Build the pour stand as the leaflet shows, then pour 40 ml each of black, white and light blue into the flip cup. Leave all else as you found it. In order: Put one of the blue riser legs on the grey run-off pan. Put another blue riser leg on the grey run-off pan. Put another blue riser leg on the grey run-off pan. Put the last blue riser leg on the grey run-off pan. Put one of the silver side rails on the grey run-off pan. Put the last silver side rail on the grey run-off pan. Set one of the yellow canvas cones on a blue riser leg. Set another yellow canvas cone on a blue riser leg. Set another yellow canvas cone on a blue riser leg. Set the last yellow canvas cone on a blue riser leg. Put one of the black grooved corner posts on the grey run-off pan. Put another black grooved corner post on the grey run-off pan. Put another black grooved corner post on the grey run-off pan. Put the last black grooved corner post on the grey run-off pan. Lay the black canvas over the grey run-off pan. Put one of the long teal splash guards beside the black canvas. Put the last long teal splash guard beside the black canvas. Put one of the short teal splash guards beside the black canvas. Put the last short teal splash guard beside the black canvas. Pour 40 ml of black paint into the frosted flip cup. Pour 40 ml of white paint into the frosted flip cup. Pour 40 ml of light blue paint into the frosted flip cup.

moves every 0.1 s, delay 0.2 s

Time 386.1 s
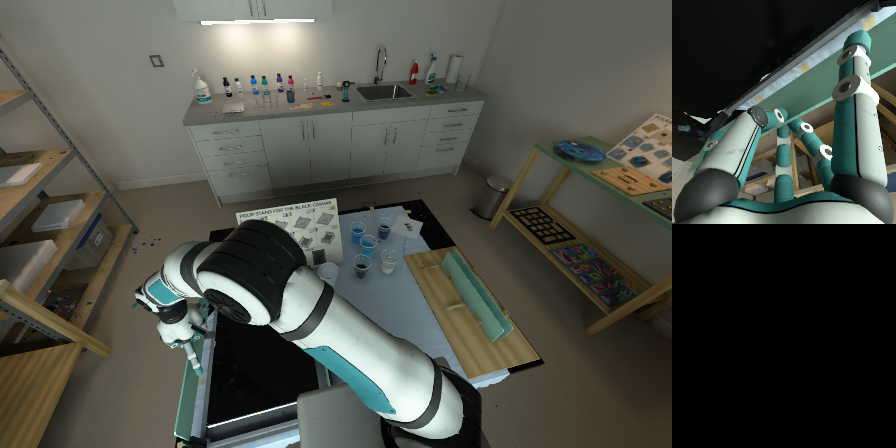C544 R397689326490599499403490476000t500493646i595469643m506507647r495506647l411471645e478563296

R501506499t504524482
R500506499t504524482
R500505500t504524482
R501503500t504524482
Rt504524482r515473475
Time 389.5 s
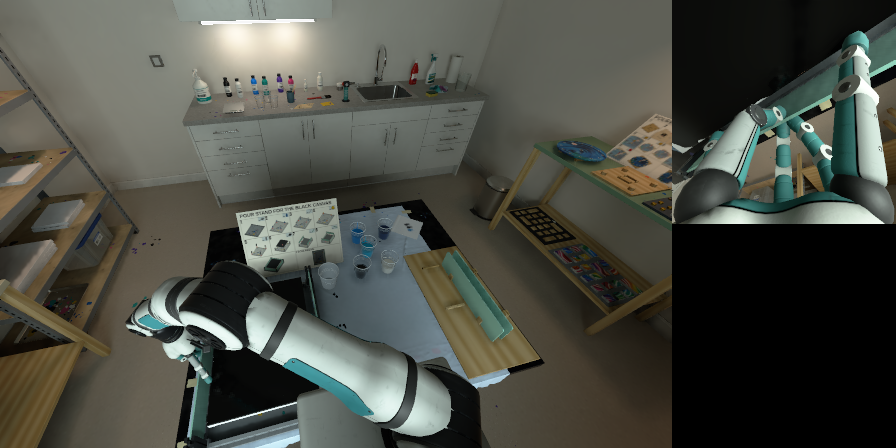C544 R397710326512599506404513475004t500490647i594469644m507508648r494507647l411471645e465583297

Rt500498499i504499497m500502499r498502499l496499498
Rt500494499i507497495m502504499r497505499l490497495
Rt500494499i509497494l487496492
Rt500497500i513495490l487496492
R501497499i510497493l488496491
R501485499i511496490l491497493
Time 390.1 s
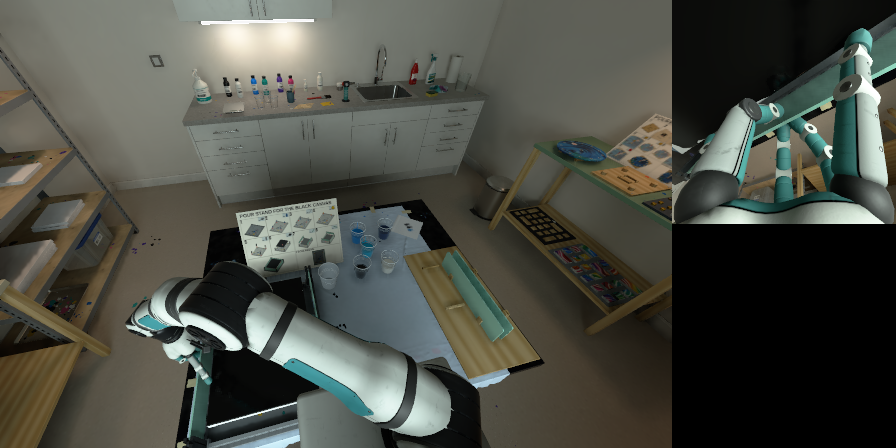C544 R397710326512599506404514475013t500485646i597469642m509511647r491511646l402468641e465583297

R504472500l493498494
R523474503i506498494l496498496
R544485507
R556493509l499499499
R558495510i501500499
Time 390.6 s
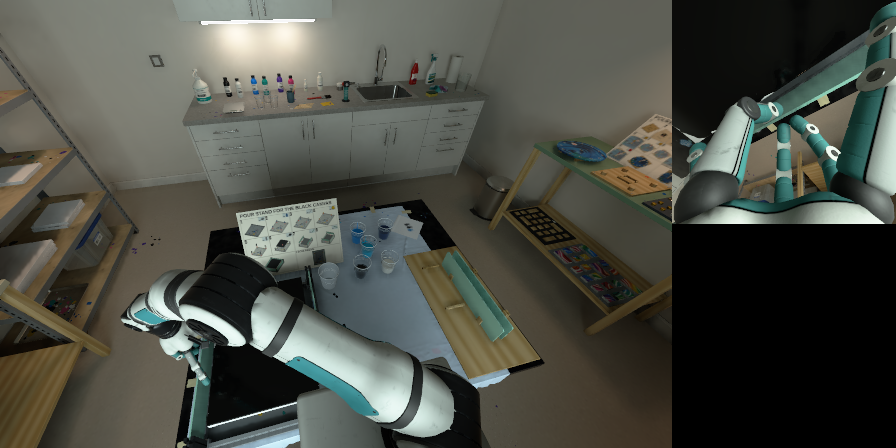C544 R400702327512599506404513475015t500484646i611464630m510512647r490513646l389464630e469576296

R558497509499500501500
R557497509
R557497509
R558497509500500500500
R558497509
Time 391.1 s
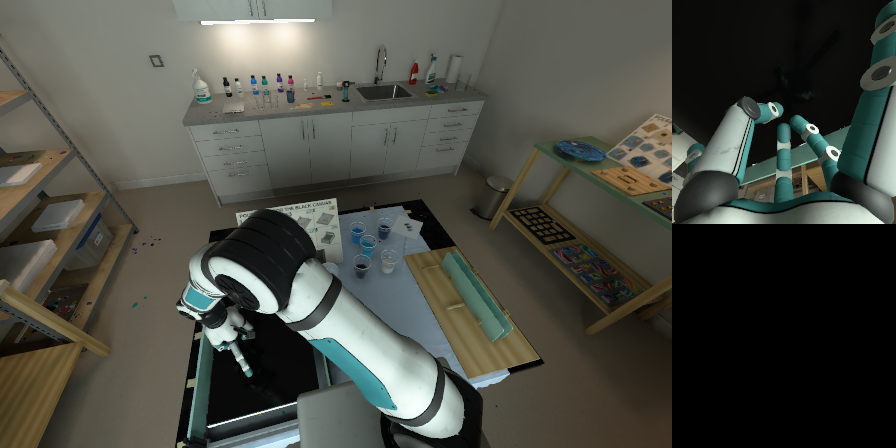C544 R429700332510599505404511475015t500484646i612464629m510512647r490513646l387463629e482560299

R558497509500501500500
R557497509500501501500
R557497509
R557497509500500500500
R558497510499500500500
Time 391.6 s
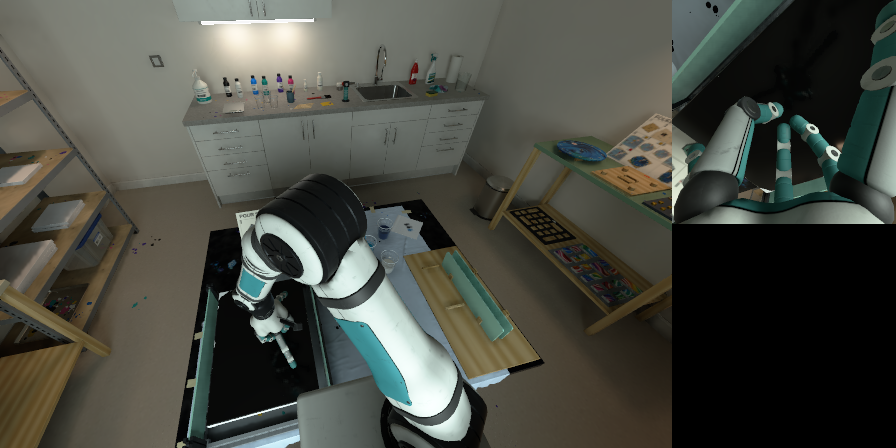C544 R459699337509599505403510476015t500484646i613464629m510512647r490513646l388463629e497550303

R557497511
R557497512500500500500
R556497514500500500500
R556497516
R556497517500500500500
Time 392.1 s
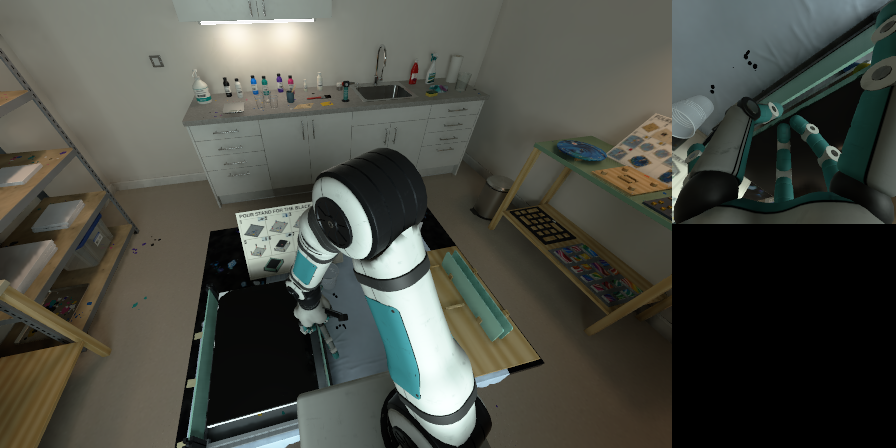C544 R489698343508600504403508476015t500484646i613464629m510512647r490513646l388463629e512544306

R555497517
R556497515500501500500
R557497511500501500500
R558497508500500500500
R558497506500500500500
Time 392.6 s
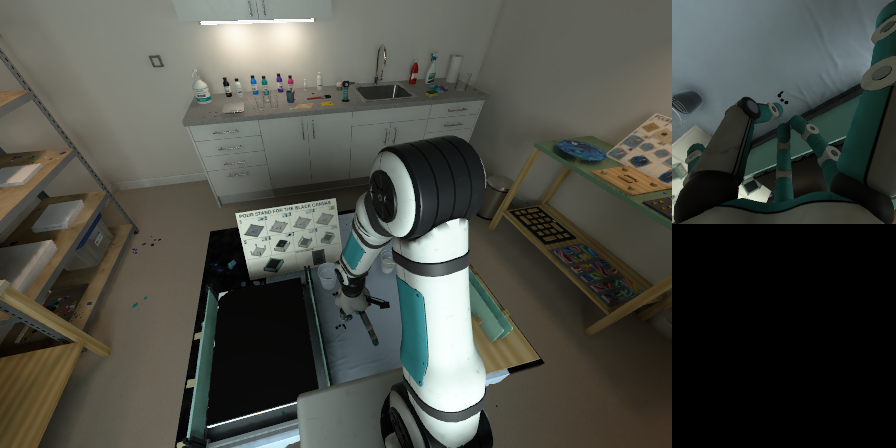C544 R518697352506600503403507476015t500484646i613464629m510512647r490513646l388463629e527542310

R559497504500500500500
R559497504500500500500
R558497505
R558498506500500500500
R558498506
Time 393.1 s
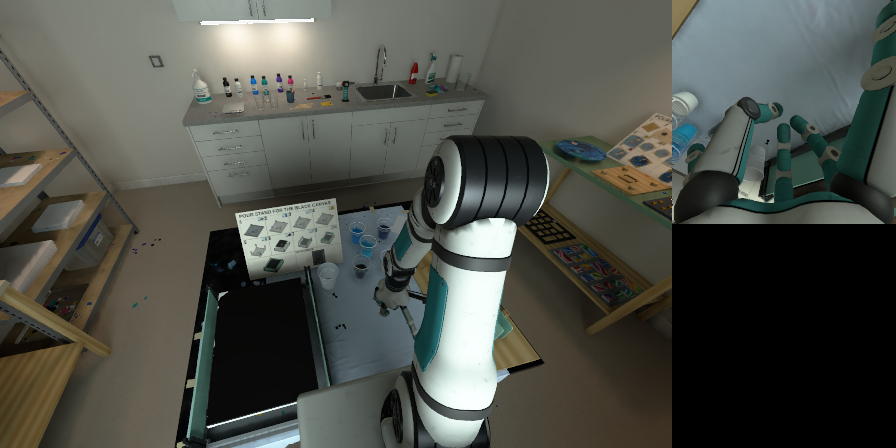C544 R548696355504600502403505476015t500484646i613464629m510512647r490513646l388463629e543541311

R558497507500501500500
R558497508
R558497509499500500500
R558497509
R558497510
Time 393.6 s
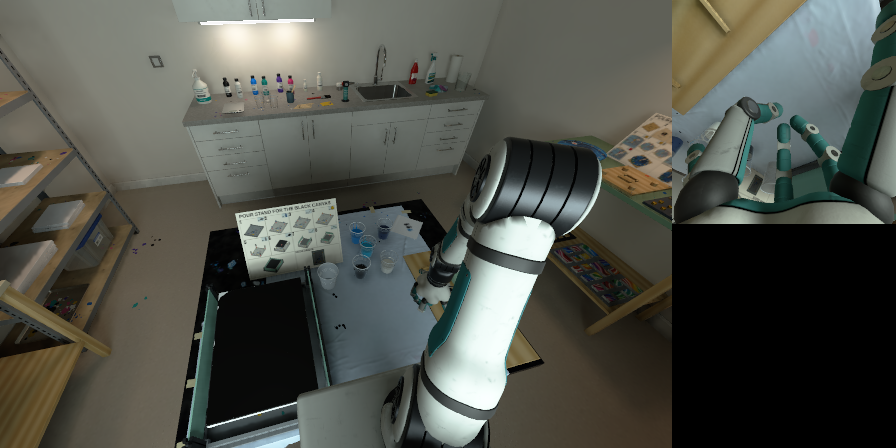C544 R578695359503600502403503477015t500484646i613464629m510512647r490513646l388463629e557543312

R557498510500500500500
R556498510
R556497509499500500500
R557497509499501500500
R557497509
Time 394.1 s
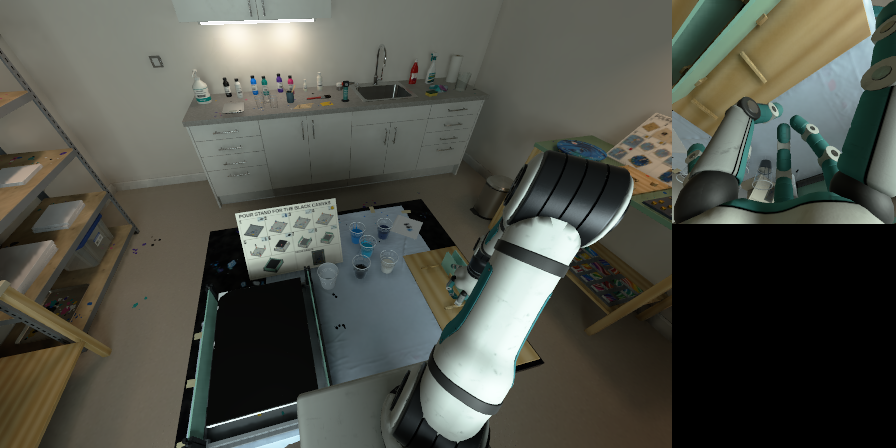C544 R609694364501600501403502476015t500484646i613464629m510512647r490513646l388463629e572550314

R555498509500500500500
R550503508
R543509507500500500500
R526513504
R509514501
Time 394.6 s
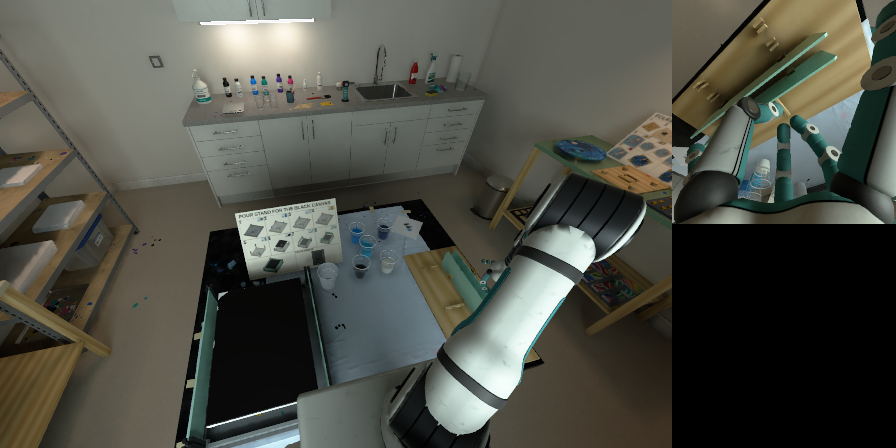C544 R638694369500600500403500477015t500484646i613464629m510512647r490513646l388463629e586561317

R499510499
R498505499
hold
R499500499
hold
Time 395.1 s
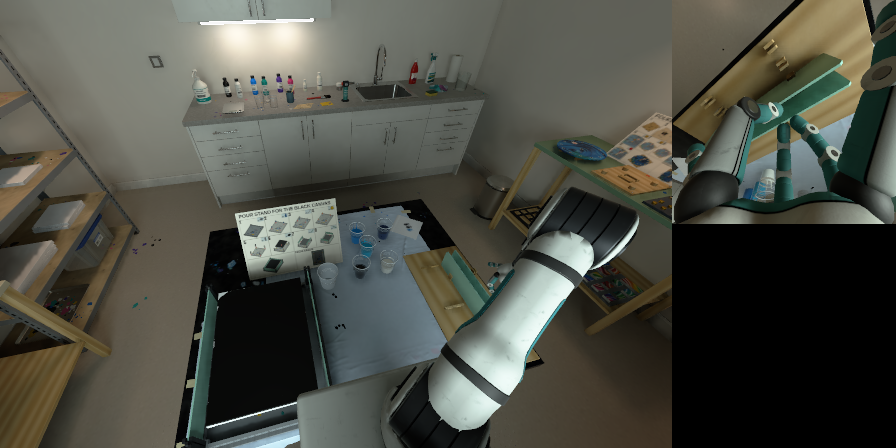C544 R645700370500600500403500477015t500484646i613464629m510512647r490513646l388463629e591567319

hold
hold
R499499499
R497499499
hold
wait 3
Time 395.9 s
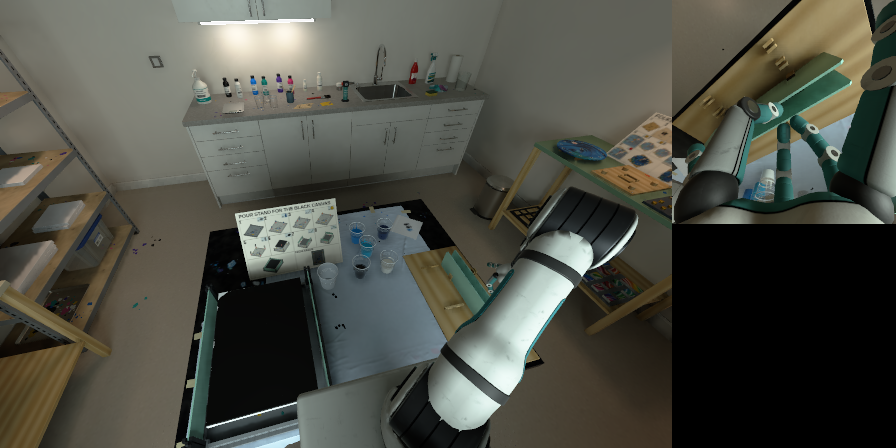C544 R644700370500600500403500477015t500484646i613464629m510512647r490513646l388463629e591567319

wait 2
R496503511
R493508524
R491512536
R490514539
R492518532
R494521519
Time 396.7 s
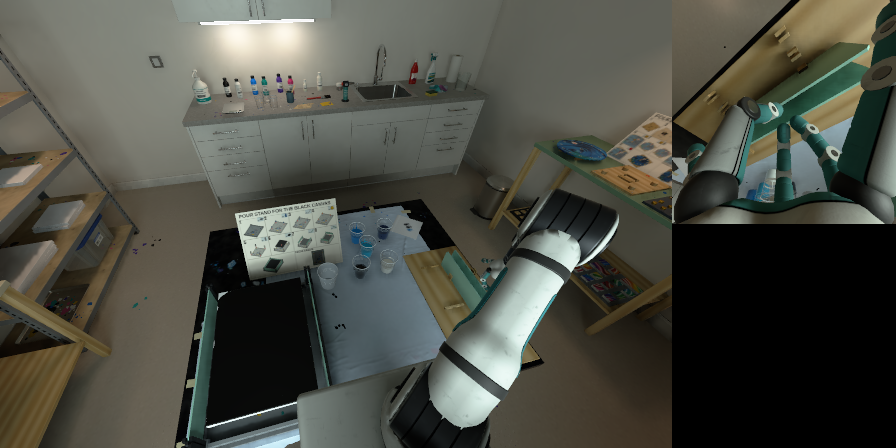C544 R642703377500600500403500477015t500484646i613464629m510512647r490513646l388463629e590572325

R497518508501500500500
R499513501
R500507499
hold
hold
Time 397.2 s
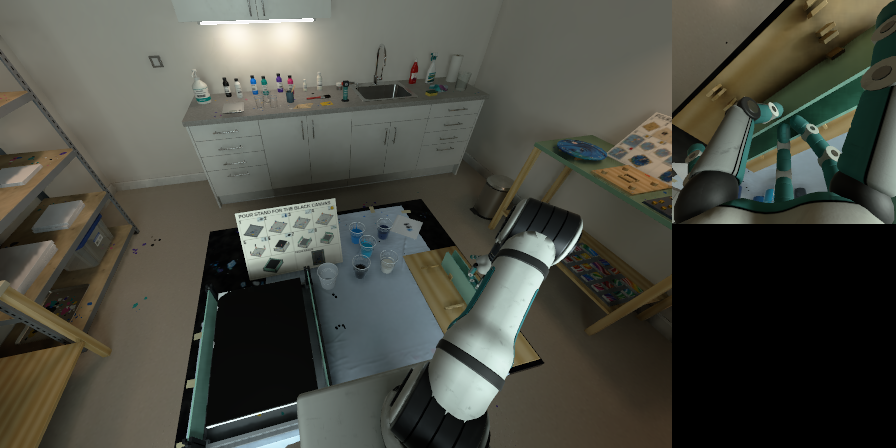C544 R639713389500600500403500477015t500484646i613464629m510512647r490513646l388463629e591582331

Rt500501500m498499500r501499500
Rt500504500m496496500r503497500
Rt500504500
Rt500504500m497495499r503496500
Rt500504500m496494500r503496500
Rt500504500m496494502r503496500
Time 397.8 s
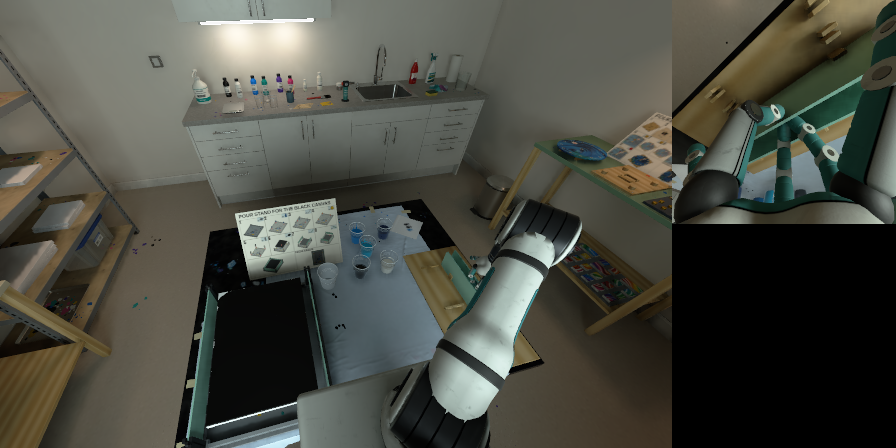C544 R640714389500600500403500477009t500487646i613464629m507510647r492511647l388463629e591582332

Rt500499500r505495501
Rt500501499m497497497r505494501
Rt500511494i499500501m491489491r507492493l502501502
Rt500521486i497501503m485483484r512486484l506502505
Rt500527481i495502504m482478480r516481479
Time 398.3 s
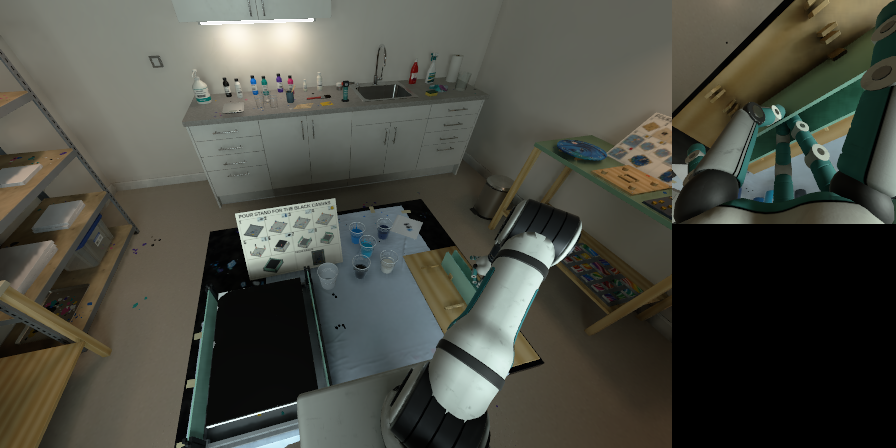C544 R640714389500600500403500477003t500489647i613464629m506506650r494506650l388463629e591582332

Rt500524482i494502505m483478480r516481481l506502505
Ri494502505m483477481l506502505
Ri494502505l506502505
Ri494502504l506502504
R500496499i494502504m483476480l506502504
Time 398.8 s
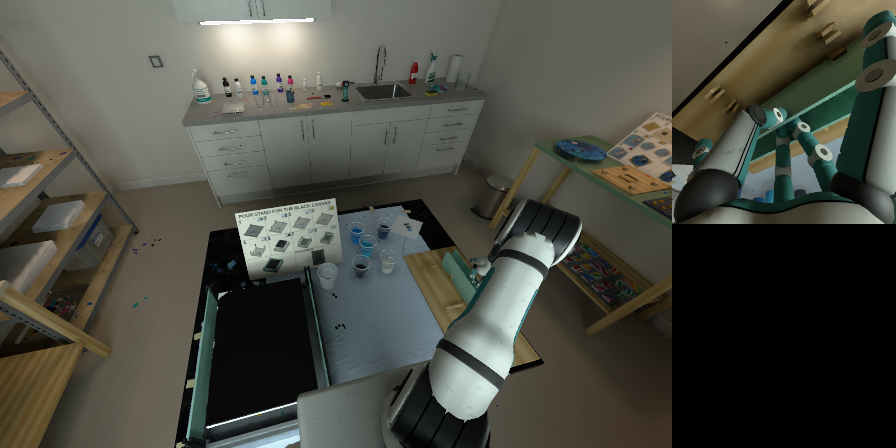C544 R640714389500600500403500477000t500492645i606466635m505506649r494506647l396466636e591583332

R499483499i493502504r516482482l506502504
R499468499i494502504l507502504
R499456499
R500450499i495501503r515482483l504502502
R500447498i495502503m483476479l504502502
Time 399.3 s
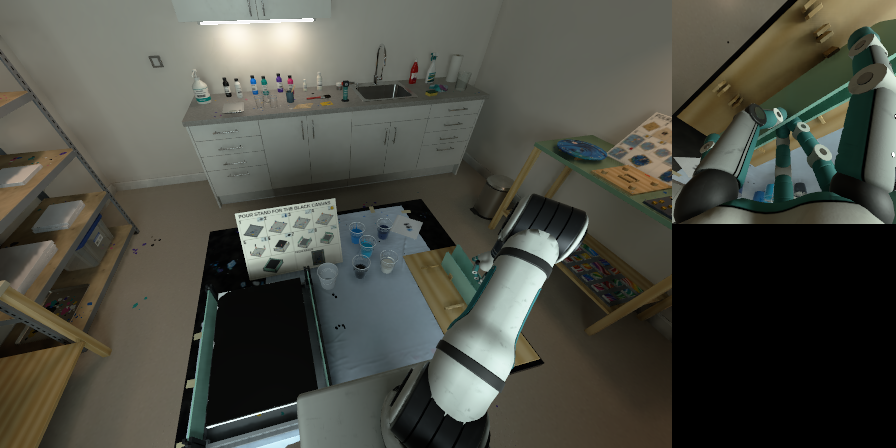C544 R639705389500600500403500477000t500492645i596469641m505506649r494506647l406469643e590578330

R496448499t500522484i495502503m482475479
R481459500500496501500
R464473500500492501500
R451487500499490501500
R446495500499489501500
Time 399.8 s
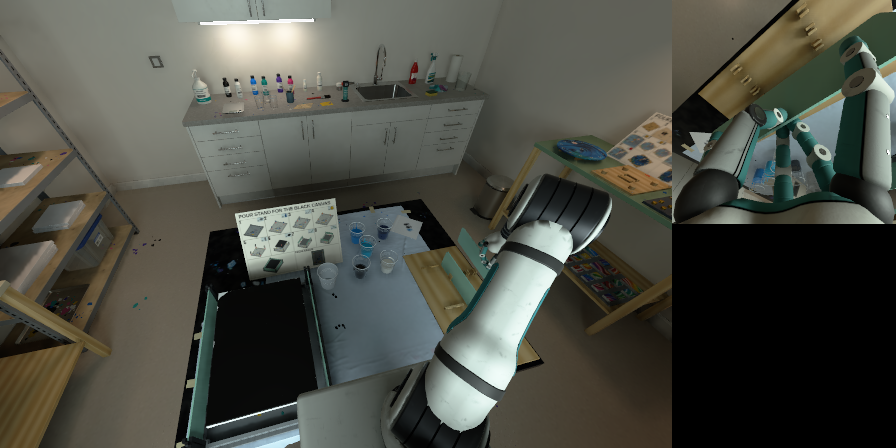C544 R634682390500600501404500473000t500493645i590471645m504506649r493506647l410471645e583564323

R444499500499488501500
R444499500500488501500t499522484i499500500m482475478r516483484l501500500
R444499500500488501500
R444499500500489501500
R444499500500489501500
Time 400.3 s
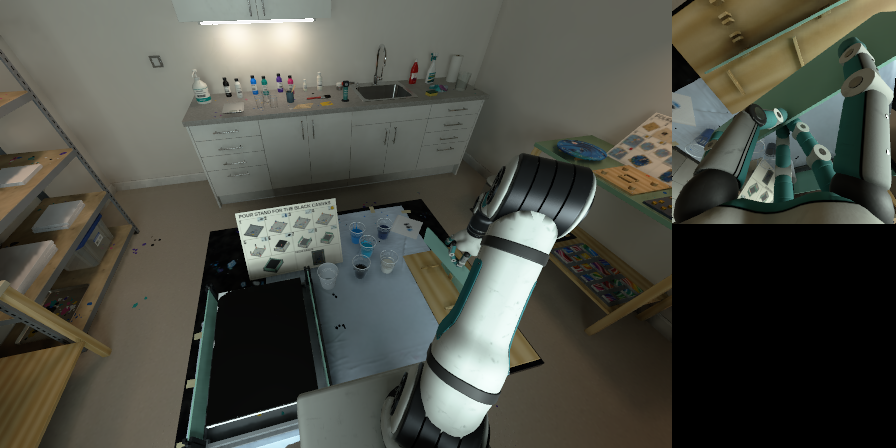C544 R606680390499600499411499454000t500493645i589471645m504506649r493506647l411471645e569554321

R444499500500488501500t499522484m482474477
R444498500499488501500
R444499500499488501500
R445499500500488501500
R445499500500488501500
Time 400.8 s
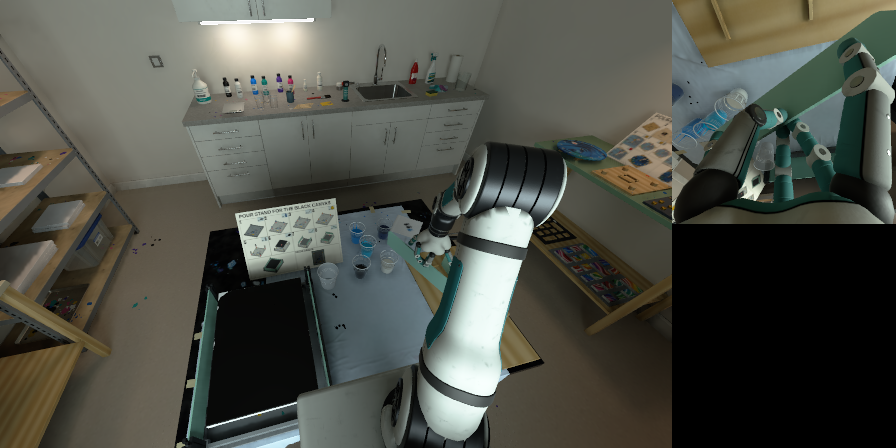C544 R576680390498600498423498436000t500493645i589471645m504506649r494506647l411471645e557548320

R445499500499489502500
R445499501499489502500t499522484m481474476r516484484
R445499501500488501500
R445499500500488501500
R445499500499489501500t499522485m481473476r516484485
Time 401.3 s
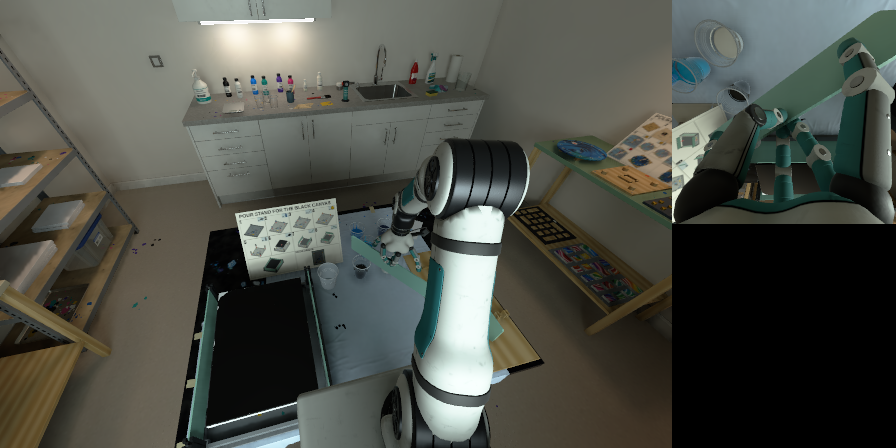C544 R547680391498600496439496421000t500493645i589471645m504506649r494506647l411471645e545546320

R445500500499489501500t499522485
R445500500500488501500t499522484m481473475
R445499501500488501500t499522484
R445498501499488501500t499522484
R445499501499489501500t498522484
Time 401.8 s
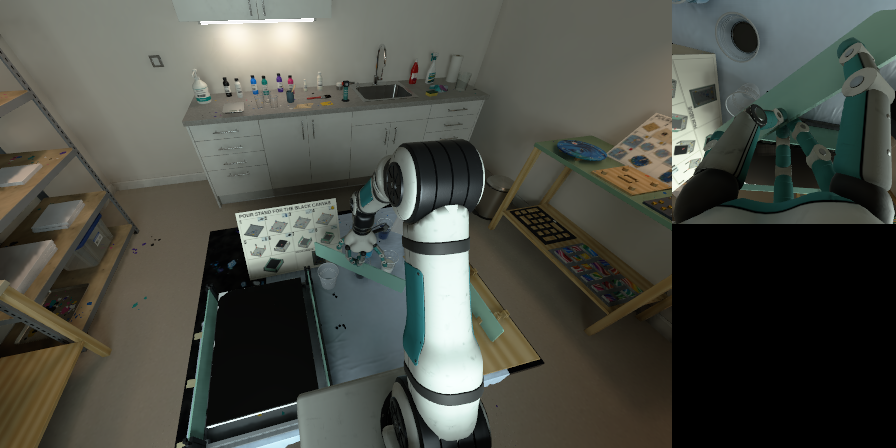C544 R517680391499600495458495409000t500493645i589471645m504506649r493507647l411471645e533547321

R446499500499489501500t498522484
R446499500500488501500t498522484r516484485
R446499500500488501500t498522484m481472474
R446499500499488501500t498522484r516485485
R446499501499488501500t498522484m480472474
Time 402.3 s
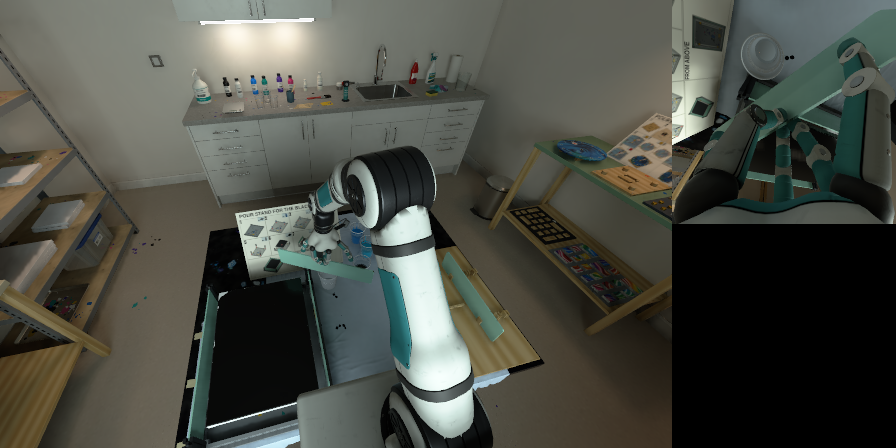C544 R488680392500600494478494403000t500493645i589471645m504506649r493507647l411471645e520552323

R446499501499489501500t498521484
R446499500499489501500t498521485r516485486
R446499500500488501500t498521485
R445499501500488501500t498521485
R446499501499488501500t498521484m480472473
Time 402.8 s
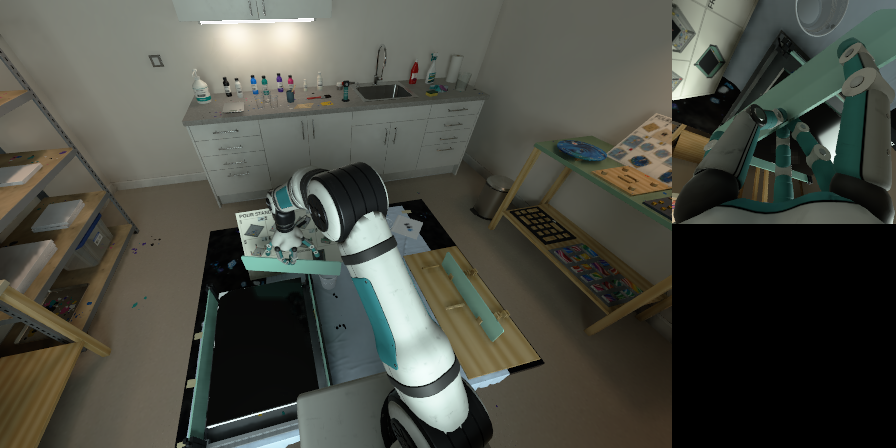C544 R458680392501600491500491400000t500493645i589471645m504506649r493507648l411471645e506560326

R449499500499489501500t498521485
R453499500500490501500t498521485r516481482
R466500500500493501500t498521485m481472474
R481502500500496501500t498521485
R493502500t498521484m481471473
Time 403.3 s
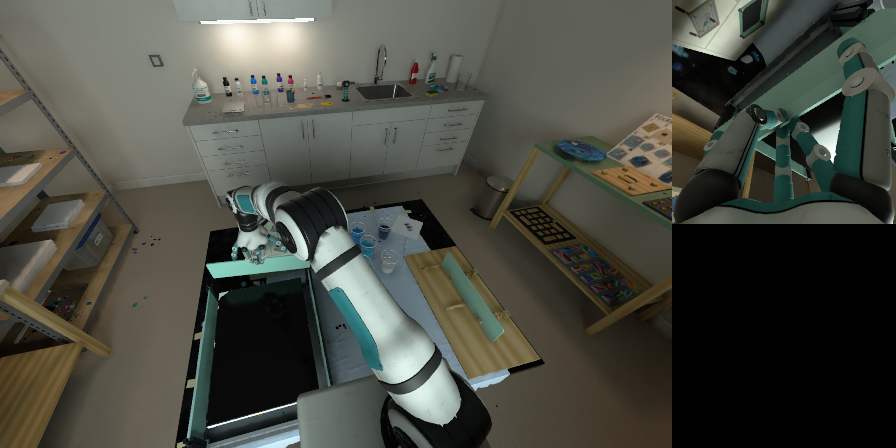C544 R431680392502600491520490402000t500493645i589471645m504506649r493506647l411471645e492574328

R499501499t498521485
R501500499t498521485
Rt498521485r517482482
Rt498521485
Rt498521485
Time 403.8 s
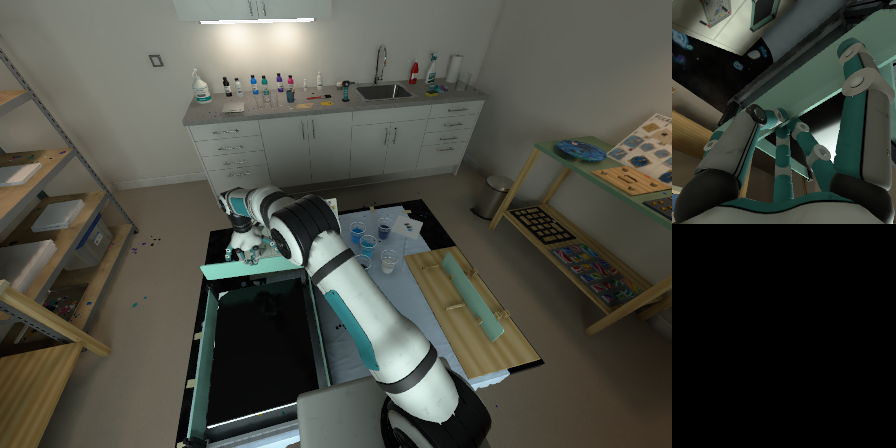C544 R428682393502600490522490403000t500493645i589471645m504506649r493506647l411471645e489578328

Rt498521485
Rt498521485
Rt498521485
Rt498521485
R502498499t498521485
R503498499t498521485m481470473
Rt498521485
Rt498521486
Rt498521486r517482482
Rt498521485m481470472
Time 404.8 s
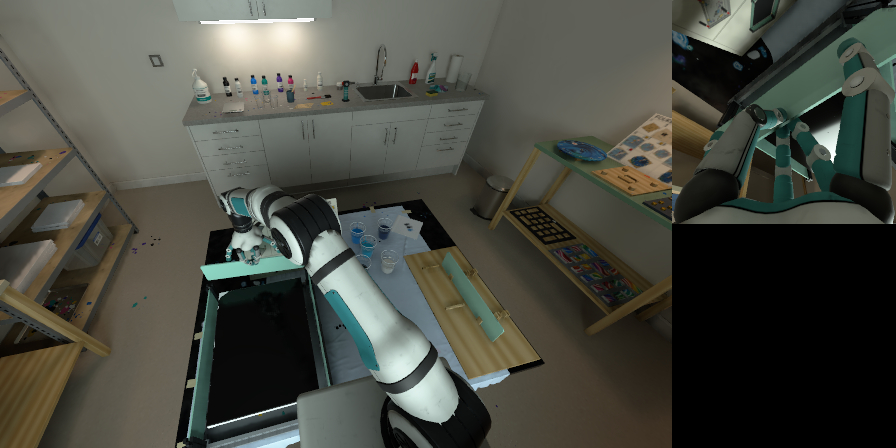C544 R428682393502600491522490403000t500493645i589471645m504505649r494506647l411471645e489578328

Rt498521485
Rt498521485
Rt498521485r518482482
Rt498521485
Rt498521485
Rt498521485m482470472
Rt498521485
R502499499500500499500t498521485
R502499499499500498500t498521485
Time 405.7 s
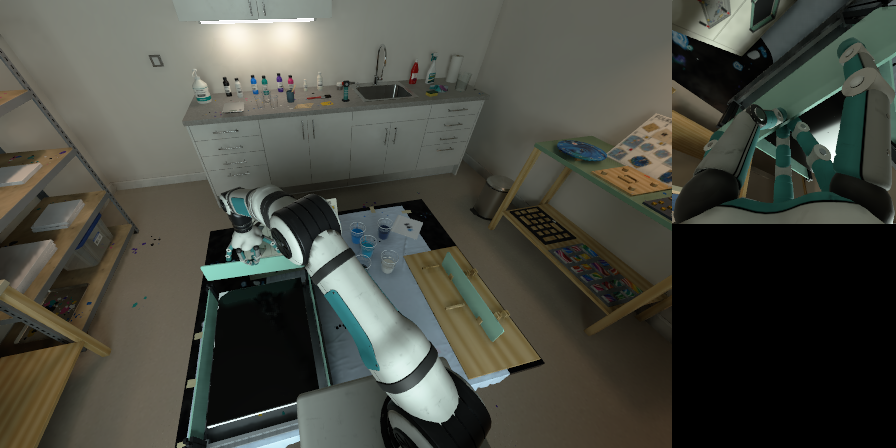C544 R428682393502600491522490403000t500492646i589471645m505505649r494506647l411471645e489578328

R501500498499500497500t498521485
R501500497498500496500t498521485
R501500497498500497500t498521485m482470472
R502500498499500497500t498521485
R502499499t498521485
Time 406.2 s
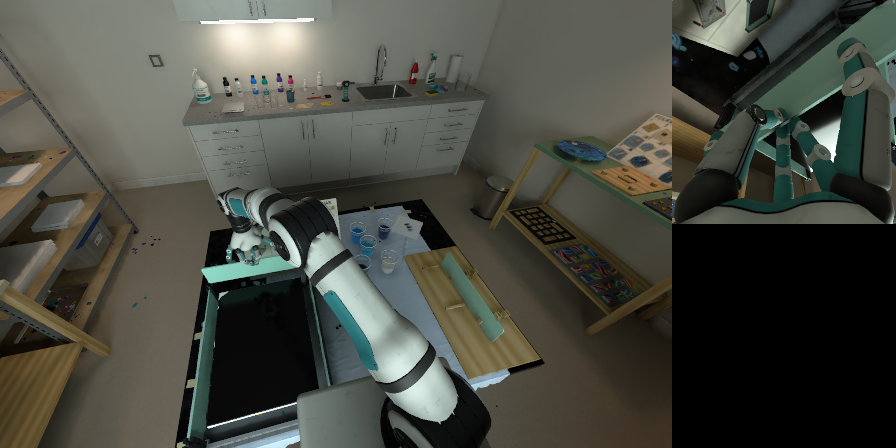C544 R428682392506599489521488403000t500492646i589471645m505505649r494506647l411471645e488580329

R501500498499499499500t498521485
Rt498520485
Rt498520486
Rt498520486
R502498499t498521486m482470472
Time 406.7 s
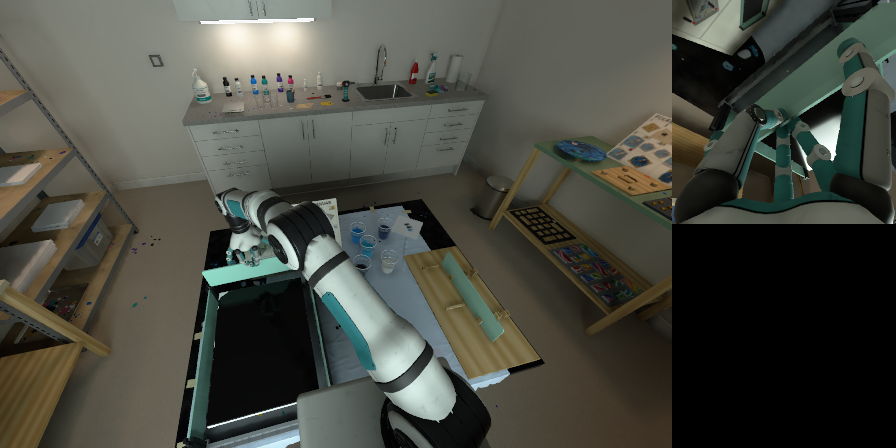C544 R428683392509599487522485404000t500492646i589471645m505505649r494506647l411471645e487583330

Rt498521486
Rt498521486
Rt498521485m482469471
R501498500500501500500t498521485
R501498500500502500500t498521485
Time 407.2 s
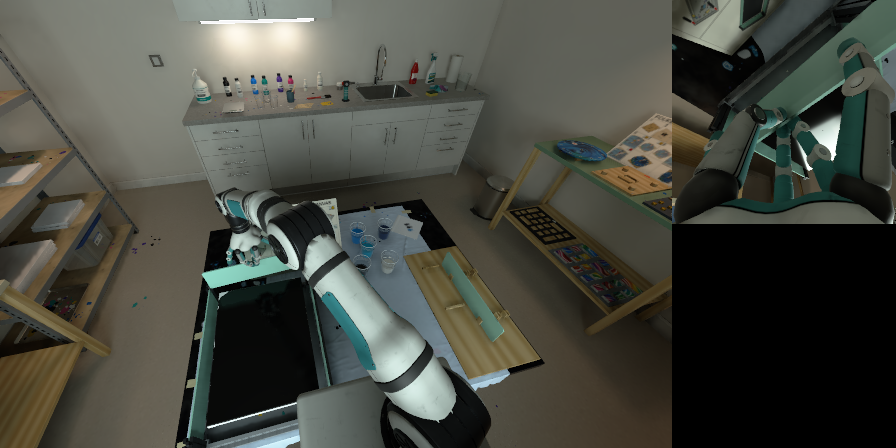C544 R428683392509599487522485404000t500492646i589471645m505504649r495506647l411471645e487582329

R501499500500503500500t498521485
Rt498521485
R501498500500502500500t498521485r515482482
Rt498521485
Rt499521486m480471472r515482483
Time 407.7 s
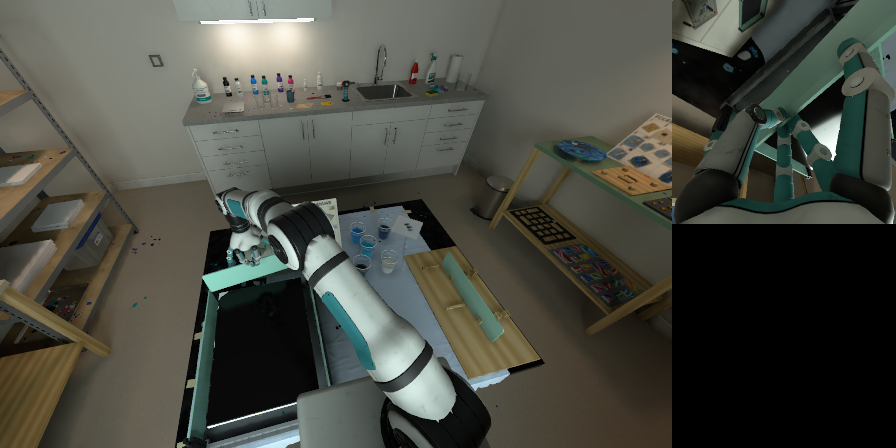C544 R428683392509599487519485403000t500491646i589471645m506504649r496506647l411471645e487583330

Rt499522485
Rt499522485r514482483
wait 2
R501498500500504500500
R501498501500507500500
R501497501500508500500
R501497501500508501500
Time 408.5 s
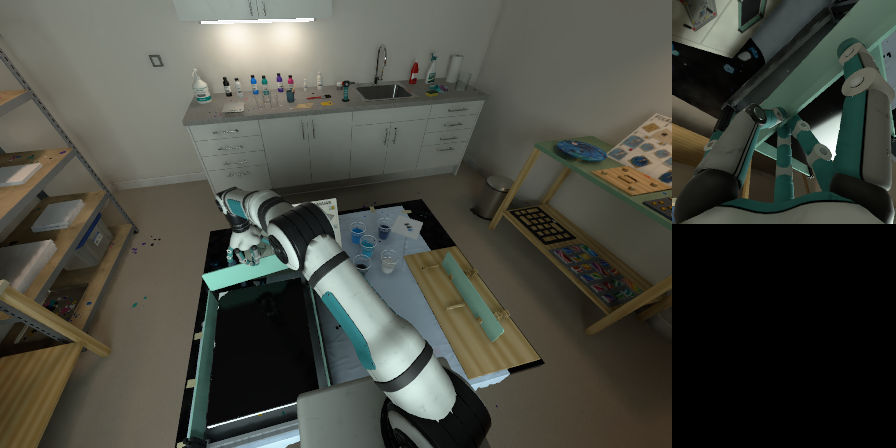C544 R428683392509599486516485402000t500491646i589471645m506503649r496506646l411471645e487583330

R501497501500506501500
R502498500500504500500
R501498500500503500500
Rm480471471r513482484
R502498499500501500500
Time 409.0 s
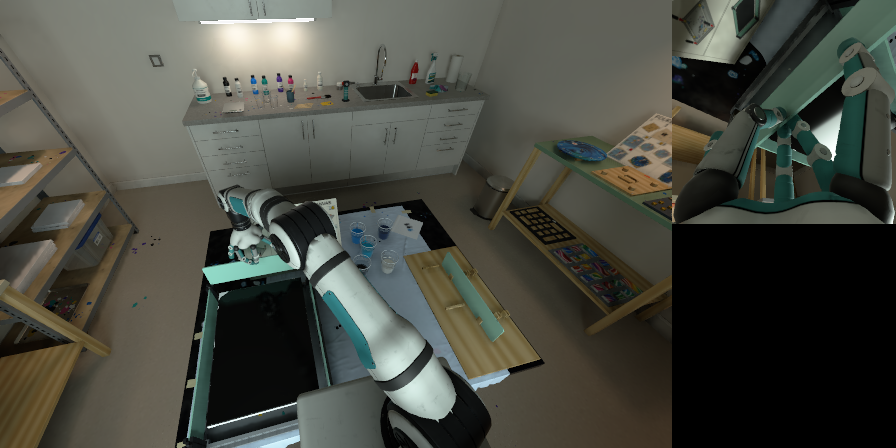C544 R428682393507599485504485401000t500491646i589471645m506503649r496506646l411471645e487584331

hold
hold
hold
R501501499500499500500
R501503499500498500500
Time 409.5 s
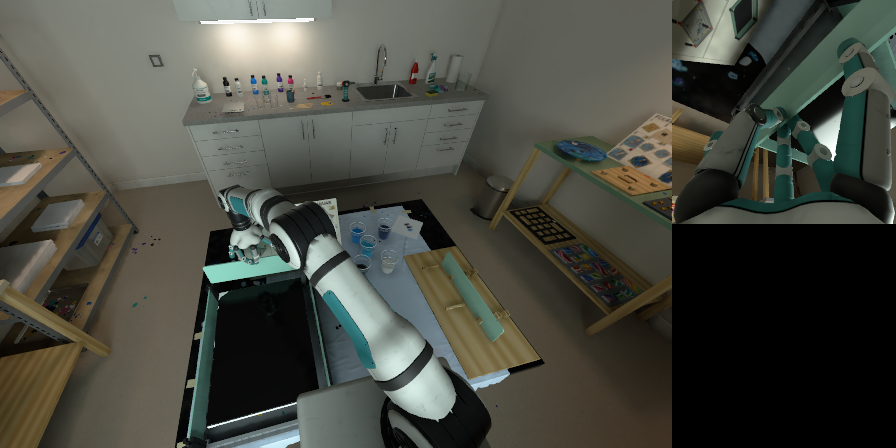C544 R428682393507599485502485401000t500491646i589471645m506503649r496506646l411471645e487583331

R501503499
R501501499500499500500
R502500498r512482484
hold
R501499499
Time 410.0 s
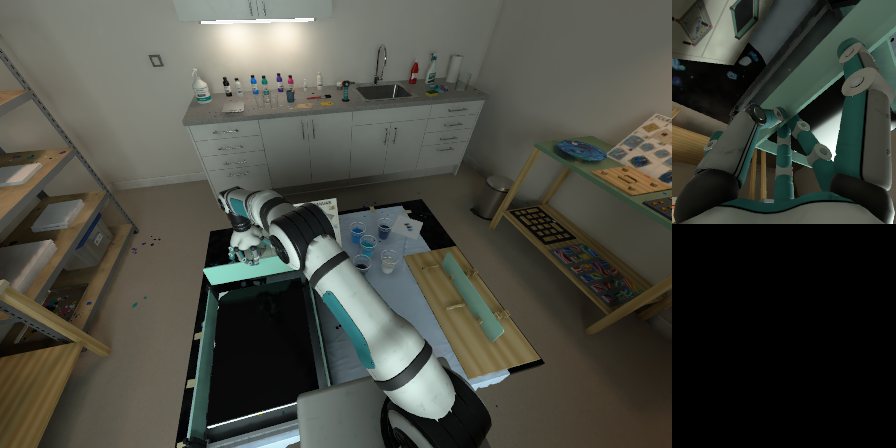C544 R428684393507599485504484401000t500491646i589471645m506503649r496506646l411471645e487585331

hold
hold
hold
R502498499500499500500
hold
R501499499
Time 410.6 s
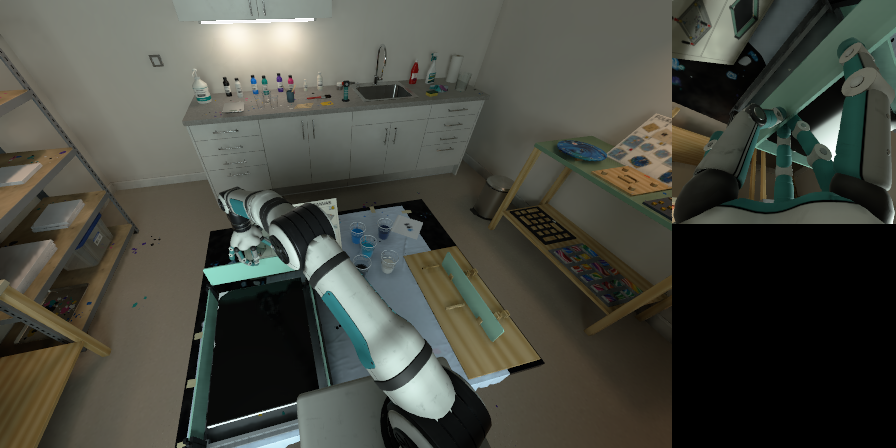C544 R428684393507599485504484401000t500491646i589471645m506503649r495506647l411471645e487585331

R500500499t501522485r511481484
R500501499
R501501499t501522485m480471471
R501501499t501522485
R501502499501500499500t501522485r511482485
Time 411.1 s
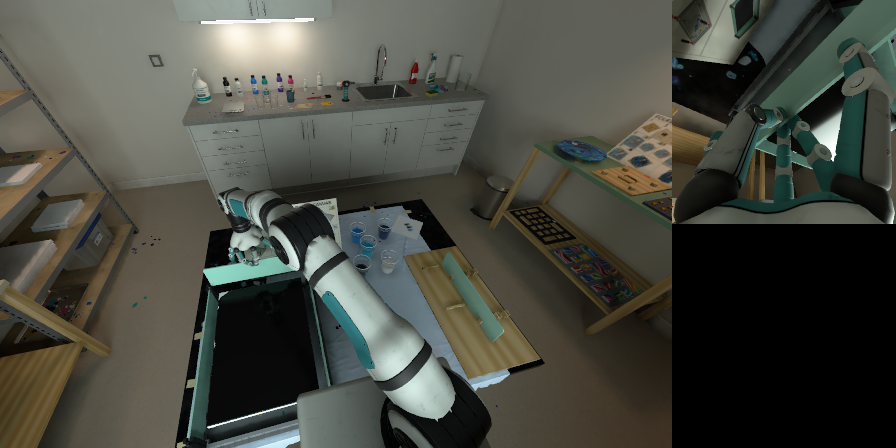C544 R428684393507599485505484401000t500491646i589471645m506503649r495506647l411471645e487585331

R500502499t501522485
R499501499t501522485
R499500499t502522485
R501501499499499501500t502522485
R503501499499500502500t502522485r510481485
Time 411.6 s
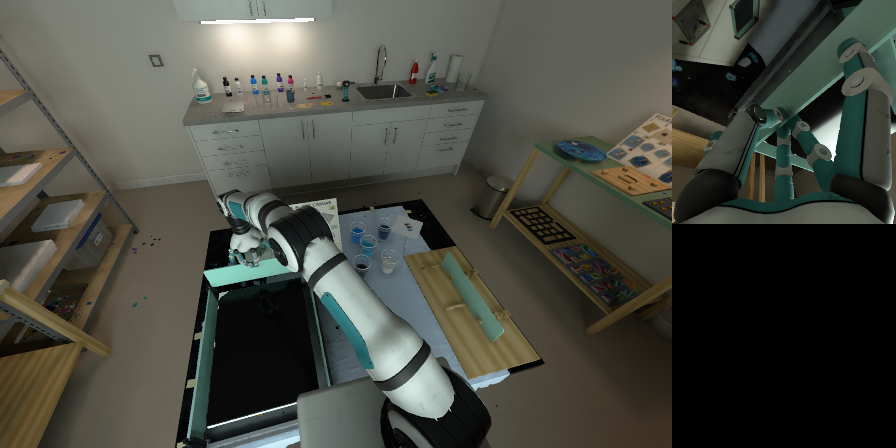C544 R427686393509599486505485401000t500491646i589471645m506503649r495506647l411471645e486586331

R504501500500500502500t502522485
R503501500500500502500t502522485
R503501499t502522485
R502500499t502522485
Rt502522485
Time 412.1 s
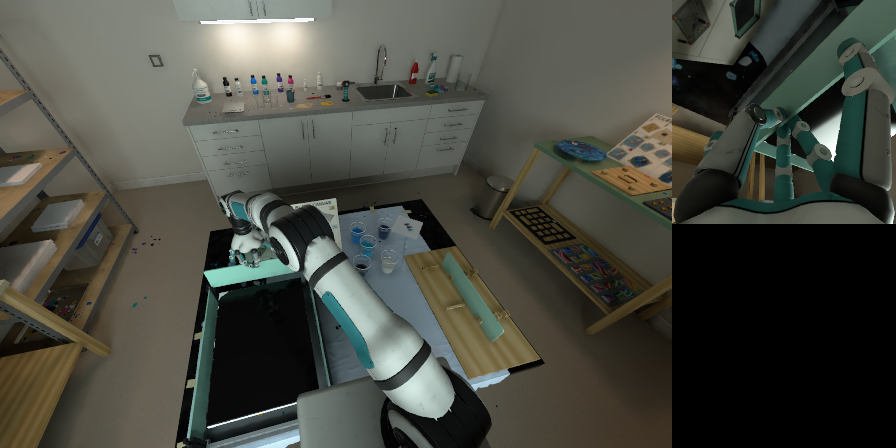C544 R428687393506599485506484401000t500491646i589471645m506503649r495506647l411471645e487586332

Rt502522485
Rt502522485
Rt502522485
R502500499t502522485
R502503499t502522485
R502505498t502522485r509481485
R501506498t502522485
R501506498t502522485
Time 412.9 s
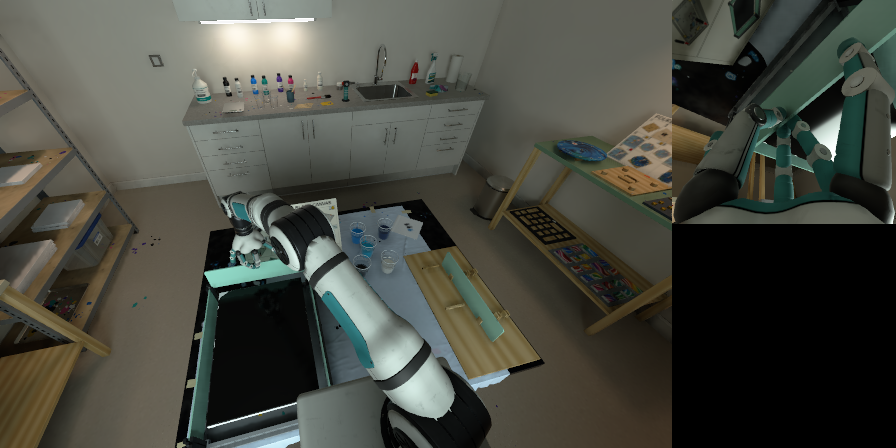C544 R428689393506599484506484401000t500491646i589471645m506503649r495506647l411471645e487586332

R501507498t502522485m480471471
R502506498t502522485r509481486
R502505498t502522485
R501502499t503522485
Rt503522485
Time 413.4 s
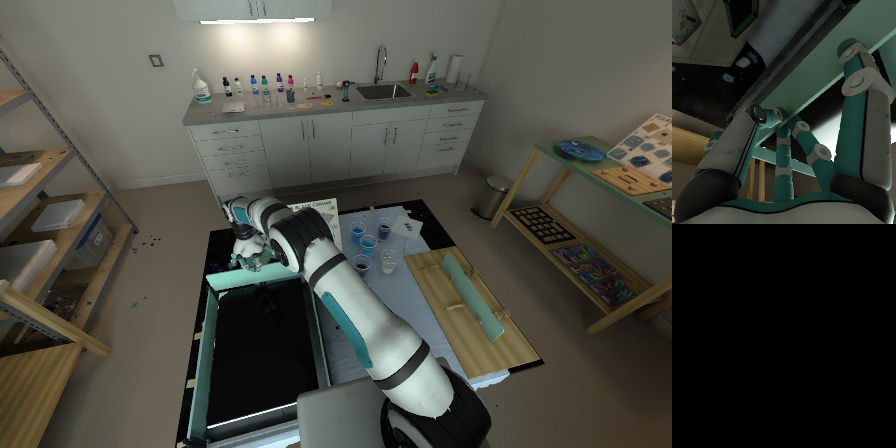C544 R428693392506599484506484401000t500491646i589471645m506503649r495506647l411471645e486588332

Rt503522485
Rt503522485
Rt503522485
R502503499t503522485
R502511498t503522485
R502518498t503522485
R502519498t503522485r508481486
